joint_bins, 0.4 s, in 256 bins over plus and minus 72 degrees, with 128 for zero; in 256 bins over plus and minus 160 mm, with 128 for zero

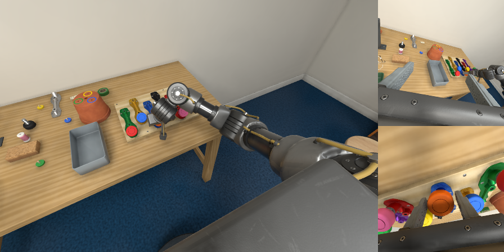R joints 51 16 -44 85 -78 -67 124, 651 -132 46, 57 2 -82, 5 100 6, 58. L joints -19 62 64 142 -66 5 -63, 414 412 350, 84 -44 -31, -37 -89 25, 110. Torso joints 742. Base. Camera 120 -34 619, 59 -29 -76, -44 -90 0

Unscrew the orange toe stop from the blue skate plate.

128 128 128 128 128 128 128 83 128 128 128 128 128 128 128 255 128 128 128 128
